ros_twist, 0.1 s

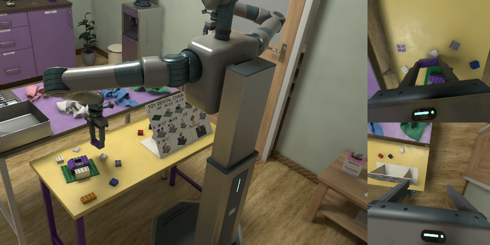R 444 -420 466, 0 0 -100, 0 -100 0, 128. L 463 359 97, 0 0 -100, -100 -10 0, 62. Base. Camera -763 1055 1134, 57 -62 -54, -69 -72 9

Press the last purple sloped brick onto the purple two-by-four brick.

right_twist: {linear: {x: 0.000, y: 0.000, z: 0.000}, angular: {x: 0.00, y: 0.00, z: 0.00}}
right_gripper: {position: 0.128}
left_twist: {linear: {x: -0.050, y: 0.183, z: -0.054}, angular: {x: -0.02, y: 0.03, z: -0.66}}
left_gripper: {position: 0.052}
cmd_vel: {linear: {x: 0.000, y: 0.000}, angular: {z: 0.00}}
